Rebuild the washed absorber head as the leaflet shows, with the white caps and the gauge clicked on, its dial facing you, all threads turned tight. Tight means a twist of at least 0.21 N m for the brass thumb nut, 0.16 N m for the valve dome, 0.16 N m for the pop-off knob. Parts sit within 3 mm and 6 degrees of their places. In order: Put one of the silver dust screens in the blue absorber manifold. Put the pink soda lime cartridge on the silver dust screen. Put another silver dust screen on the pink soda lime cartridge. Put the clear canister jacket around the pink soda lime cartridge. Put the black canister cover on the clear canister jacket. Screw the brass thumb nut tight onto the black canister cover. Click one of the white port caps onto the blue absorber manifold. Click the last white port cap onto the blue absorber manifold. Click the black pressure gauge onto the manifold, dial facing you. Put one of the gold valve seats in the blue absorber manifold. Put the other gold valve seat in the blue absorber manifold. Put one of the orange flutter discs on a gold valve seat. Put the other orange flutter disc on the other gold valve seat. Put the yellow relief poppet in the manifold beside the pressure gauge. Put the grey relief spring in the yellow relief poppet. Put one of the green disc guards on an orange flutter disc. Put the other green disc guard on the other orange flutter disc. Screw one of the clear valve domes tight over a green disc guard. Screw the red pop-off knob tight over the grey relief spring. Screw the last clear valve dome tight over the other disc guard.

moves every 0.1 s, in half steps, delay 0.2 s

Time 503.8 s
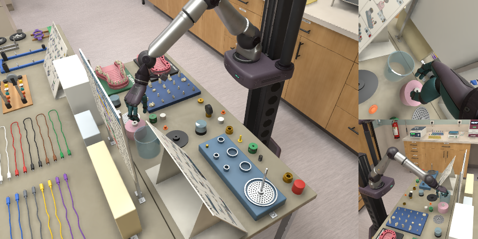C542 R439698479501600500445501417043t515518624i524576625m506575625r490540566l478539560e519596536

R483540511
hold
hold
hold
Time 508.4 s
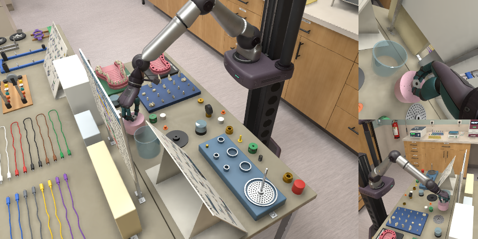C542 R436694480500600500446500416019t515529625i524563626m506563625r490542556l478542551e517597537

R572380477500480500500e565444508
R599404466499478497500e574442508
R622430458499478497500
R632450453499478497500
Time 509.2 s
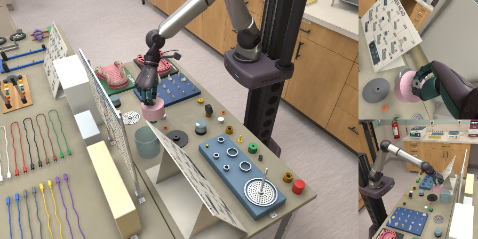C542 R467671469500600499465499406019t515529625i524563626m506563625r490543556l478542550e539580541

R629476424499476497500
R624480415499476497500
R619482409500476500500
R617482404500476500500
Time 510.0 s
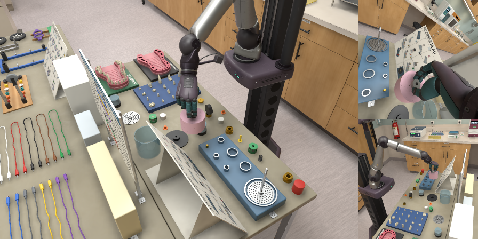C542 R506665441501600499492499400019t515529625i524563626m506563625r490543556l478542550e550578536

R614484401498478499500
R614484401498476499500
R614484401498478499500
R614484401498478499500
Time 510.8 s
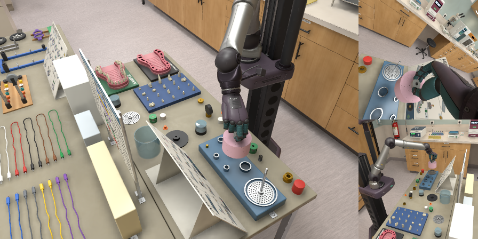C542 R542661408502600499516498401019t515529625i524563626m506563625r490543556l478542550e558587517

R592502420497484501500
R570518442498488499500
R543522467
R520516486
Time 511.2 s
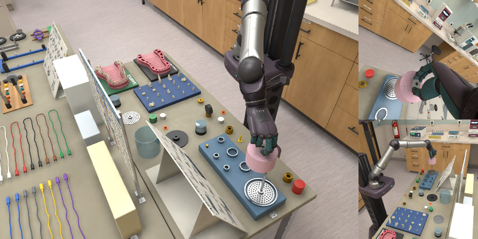C542 R558662393502600499526498403019t515529625i524563626m506563625r490543556l478542550e561595507

hold
hold
hold
R501496503
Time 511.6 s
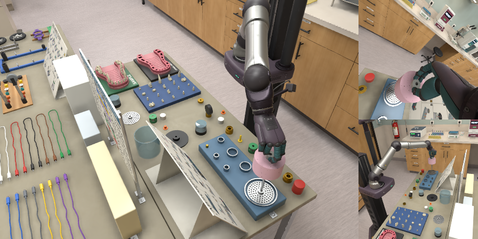C542 R560664391502600498527498404019t515529625i524563626m506563625r490543556l478542550e562597505

Rt504522493i497485495m500492497
R501496503501500503500
R503498503
R505500504
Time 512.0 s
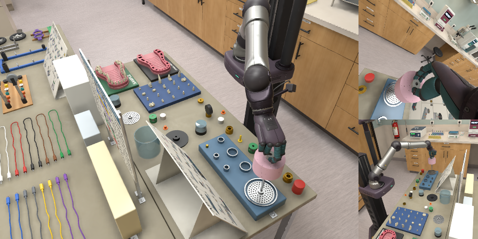C542 R560664391502600498527498404019t515529625i524563626m506563625r490543556l478542550e562597504

R503504503502500501500
R502506505
R500508504
R501506503
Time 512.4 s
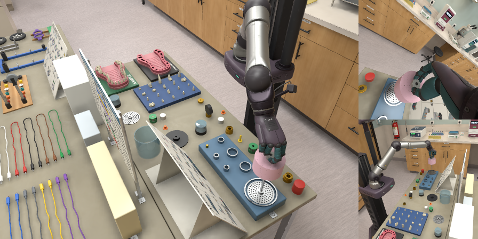C542 R561665391501600499527499404019t516529625i523563626m506563625r490543556l478542550e562598504

Rt502522493
R501500503
hold
hold
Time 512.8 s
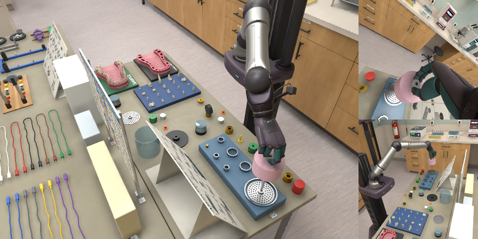C542 R561667391501600500527499404019t515529625i523563626m506563625r490543556l478542550e562598504

hold
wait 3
R502494505e508502497
Re508502497
hold
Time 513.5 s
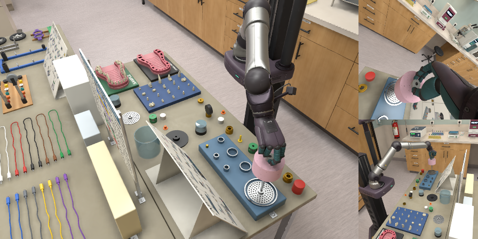C542 R561667391502600500527499404019t515529625i523563626m506563625r490543556l478542550e562598504

hold
hold
R500510504
R501524503
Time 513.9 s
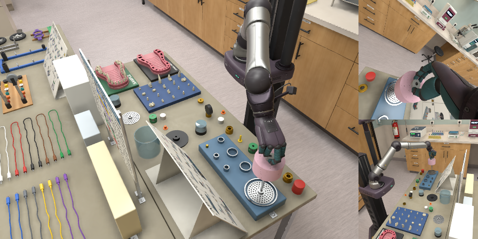C542 R561667392502600500527499404019t515529625i523563626m506563625r490543556l478542550e563598504

R501540503
R501550503
R500556504t502521493i498484494m500493497
R500560504
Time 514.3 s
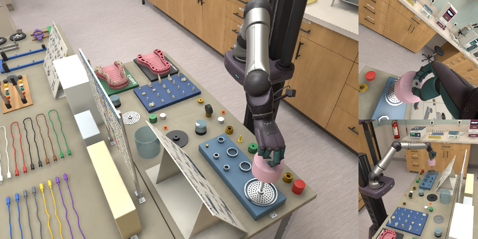C542 R561671391501600500527499404019t515529625i523563626m506563625r490543556l478542550e562599503

R501560503
R501562503
R501562503
R501558503
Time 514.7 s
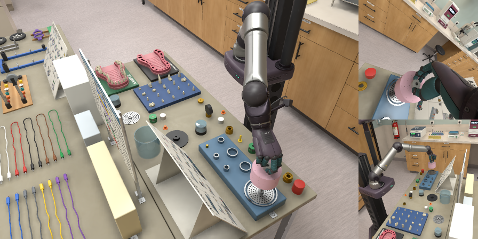C542 R561681392501600500527499404019t514529625i524562626m506563625r490543556l478542550e561602501

R501552503
R501546503
R500540504
R500532504
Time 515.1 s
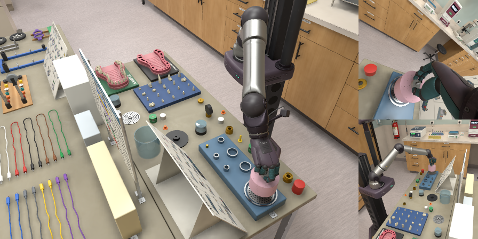C542 R561691391501600500527499404019t514529625i524562626m506563625r490543556l478542550e560605498

R501520503
hold
R503500503
hold
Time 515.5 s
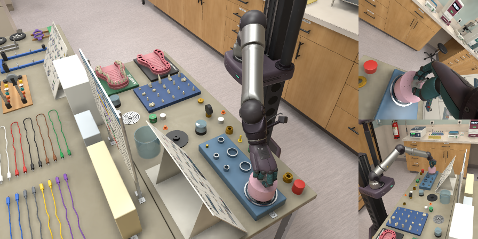C542 R561697392501600500527499404019t514529625i524562626m506563625r490543556l478542550e559607497

hold
hold
Rt502511498i498492498m500496499
R501496503t501500500i500499500m500499500
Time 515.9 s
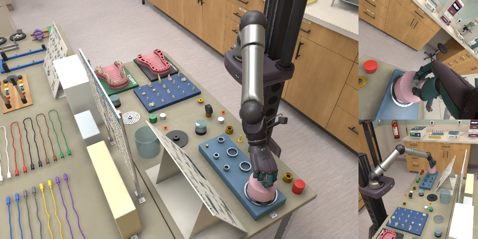C542 R561697392501600500527499404019t514529625i524562626m506563625r490543556l478542550e559607497

Rt500498500i500502500m500502500
R501494503t500497500i500504500m500504500
R501474503t500491499i500511499m500511499r500499502l500499501
R501448503i499512499m500511499r500497503l501498505
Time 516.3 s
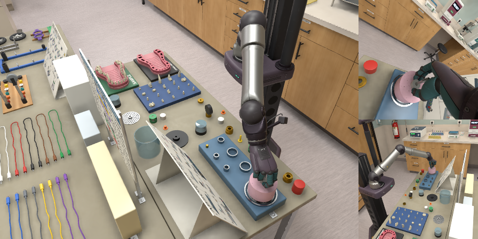C542 R561697392501600500527499404024t514526625i525565626m506566625r490543556l478542550e559607497

R501412503t501495499i499507499m500506500r500498506l500499504
R498388506t501499500i499501500r500499504l501499505e519462523
R482384519500502500500l501499504e513454533
R463398535500506500500r500500502
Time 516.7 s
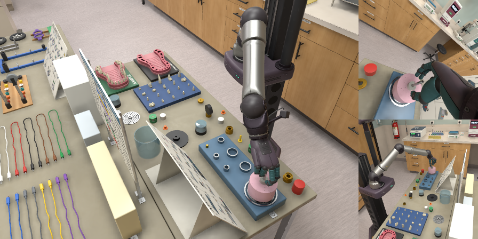C542 R561686392502600499527499404041t515519624i524575625m506575625r490540561l478540555e560603500

R434436558500510500500r500500502l500500502
R411476579500512500500r500500502l500500502
R397508593500514500500r500500502
R391522597500516500500r500500502
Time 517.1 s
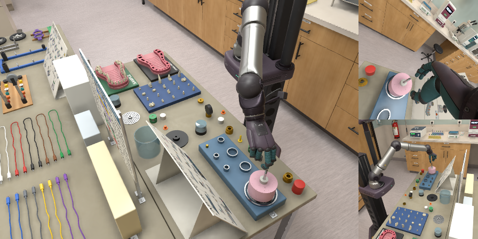C542 R552673399501600499523499403041t515519624i523574625m506575625r490540564l479539559e559594508

R390526599500518500500
R390526599502518501500
R390526599502518501500
R392528599502518501500e465482546
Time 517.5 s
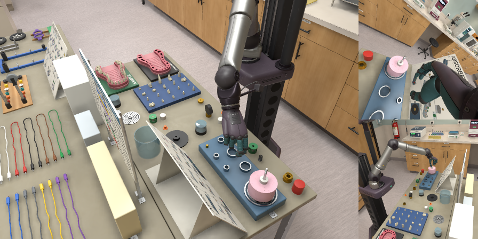C542 R532678416501600499512499401041t515519624i523574625m506575625r490540566l479539560e551588518

R390528599500518500500e464484544
R390528599500520500500e464488544
R388526598500520500500
R390528599502520501500
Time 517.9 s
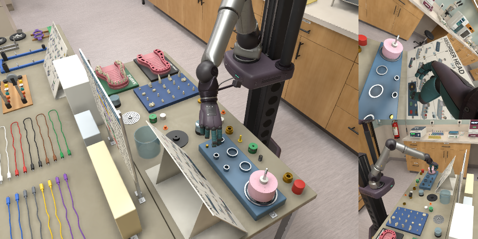C542 R514683431501600499502499400041t515519624i523574625m506575625r490540566l479539560e545585525

R391526597502520501500
R391528597501520503500
R390528599499520502500
R390528599499520502500
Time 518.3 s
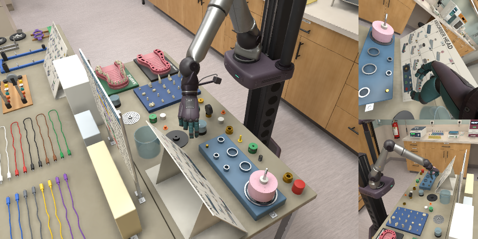C542 R496687447501600500490500400041t515519624i523574625m506575625r490540566l479539560e538584532

R390528599500520500500
R390526599502520501500
R390528599502520501500e454516529
R390528599500520500500e455520527
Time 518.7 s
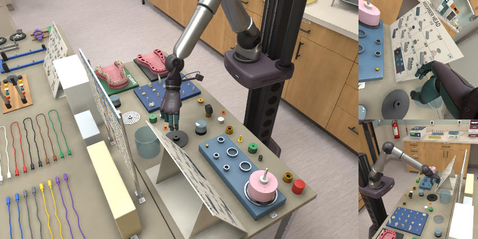C542 R478692462501600500480500402041t515519624i523574625m506575625r490540566l479539560e530586539

R388528598500520500500e452522529
R388528598500520500500e450526530
R391528597502518501500e449530532
R391526597499518502500e450532530
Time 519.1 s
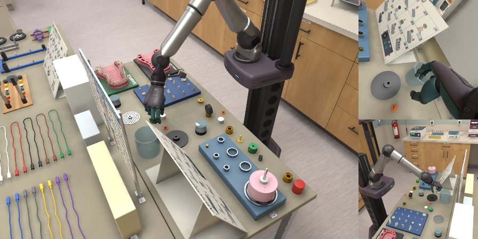C542 R462696476501600500470500405041t515519624i523574625m506575625r490540566l479539560e522589544

R390526599499518502500e450536530
R390528599499518502500e448540529
R390532599502518501500
R394538594502518501500
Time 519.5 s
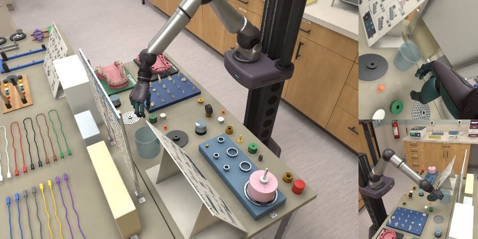C542 R442701493500600500459500409041t515519624i523574625m506575625r490540566l479539560e514594549

R406554586502516501500
R421570570499514502500
R449576549499510502500
R472570528499508502500
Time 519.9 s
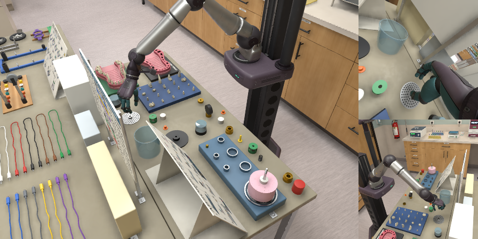C542 R427711506500600501452501413041t515519624i523574625m506575625r490540566l479539560e505604553

R489546511
R499524504
hold
hold
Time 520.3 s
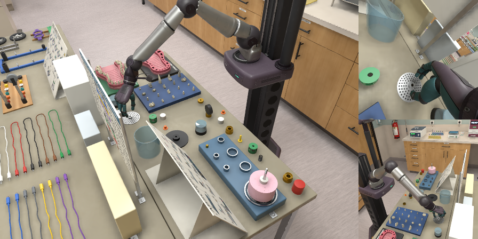C542 R424718508500600500449500414041t515519624i523574625m506575625r490540566l479539560e500610555

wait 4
R503498499
hold
hold
R500508500
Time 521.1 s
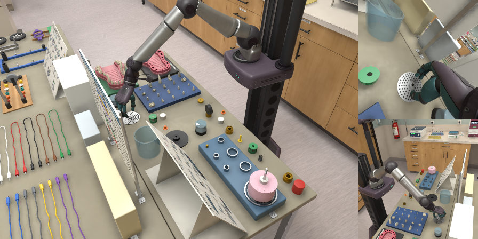C542 R424718508500600500449500414041t515519624i523574625m506575625r490540566l479539560e500610555

R500518500
R500526500498500499500
R502526501
R502518501
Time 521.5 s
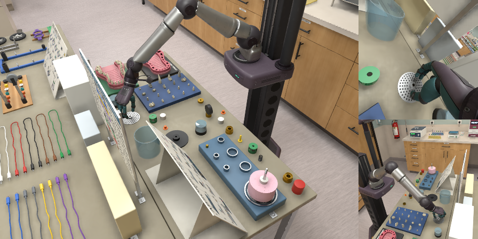C542 R424721508500600500449500414041t515519624i523574625m506575625r490540566l479539560e499612555

hold
hold
hold
R501502503t500505500i500496500m500495500
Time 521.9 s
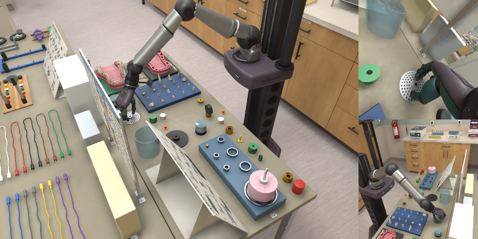C542 R424723508500600500449500414040t515519624i523574625m506575625r490540566l479539560e498613556

R501504503
R501504503t500505500i500496500m500495500
R502502501t500504500i500496500m500495500
Rt500504500i500496500m500495500
Rt500504500i500496500m500495500
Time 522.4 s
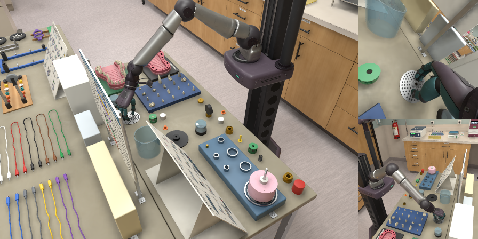C542 R424724508500600500449500414029t515525624i523569625m506568625r490540566l479539560e498614556

Rt500504500i500496500m500495500
Rt500504500i500496500m500495500
Rt500504500i500495500m500495500
Rt500502500i500495500m500499500
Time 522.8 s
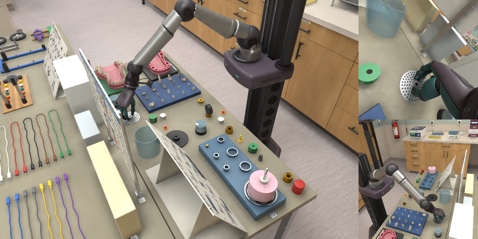C542 R424724508500600500449500414018t515530625i523563625m506562625r490540566l479539560e498614556

Rt500499500i500495500m500501500
Ri500497500
R501494503t500508498i500498499m500496499l500500499
R501490503t501513497i499497499m500494498r500500497l500500497
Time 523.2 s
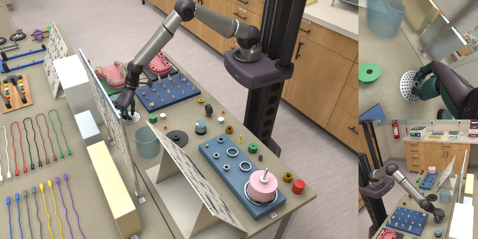C542 R424724508500600500449500414017t515528625i524559626m506562626r490540566l479539560e498614556

R502482501t501509498i499499499m500496499
R502476501t501508498i499497499m500495498r500500497l501500497
R502472501t501509498i499495499r500500497l501501498
R502472501t501510497i499495498m499494497l501501498
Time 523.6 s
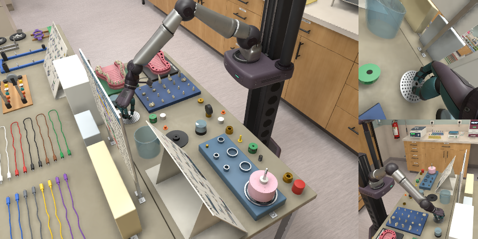C542 R424722508500600500449500414015t516531624i523560625m507561626r490540562l479539556e498612556

R502480501r500500497l500500498
Rt501511497l500500498
Rr500501497l500500498
Rl500501498
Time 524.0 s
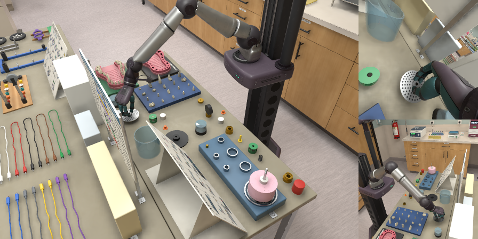C542 R424719508500600500449500414014t516531624i523560625m506560625r490540559l479540553e500610555

Rt500512497i500495499l500501498
Rr499501499
R502486501i499494498m500494498r499501499l500501499
R504464500500498500500
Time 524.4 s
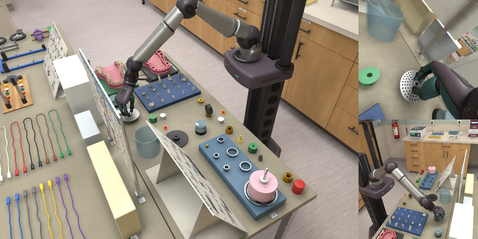C542 R424719508500600500449500414013t515532624i524560625m506561625r490541557l478541551e500610555

R512436492502494501500r500501499
R527412481502490501500t501513496i499494498e540448479
R548404461500488500500m500493497
R570414442501486498500t502513496
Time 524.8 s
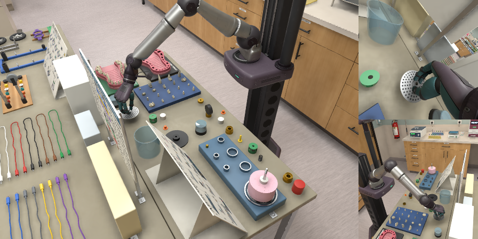C542 R426709506499600500452500412013t515532624i524560625m506560625r490542556l478542551e503606554

R589432426501484498500i499493498r500501500
R602452415501484498500
R608466411500484500500
R610474410500484500500
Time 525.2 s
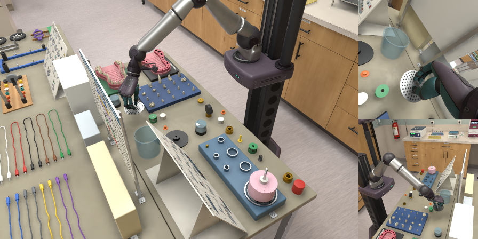C542 R440698494500600501460501408013t515532624i524560625m506560625r490543556l478542551e513596550

R610476410500482500500
R611476408500482500500
R611474408498480499500e548474465
R610474410498480499500
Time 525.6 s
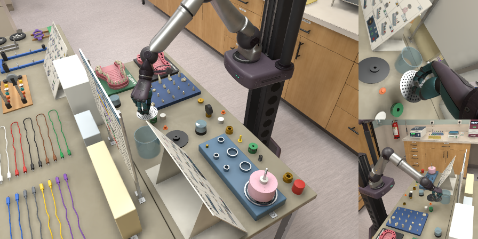C542 R456695481500600501468501405013t515532624i524560625m506560625r490543556l478542551e521590546

R610474410498480499500
R609476409500482500500
R609476409500482500500
R609476409500482500500
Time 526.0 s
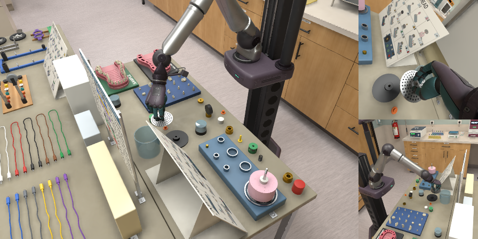C542 R473691466500600500478500402013t515532624i524560625m506560625r490543556l478542551e528586541

R610474410500480500500
R610474410500480500500
R611474408500480500500
R610476410498482499500
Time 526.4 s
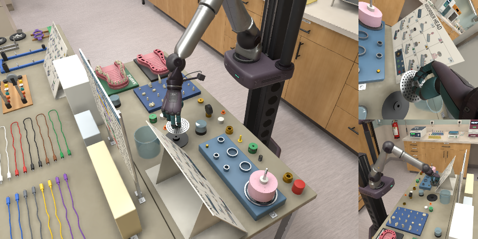C542 R493687449500600501490501401013t515532624i524560625m506560625r490543556l478542551e535584535

R610476410498482499500
R609474409498482499500e546506454
R610474410500482500500
R610474410500482500500
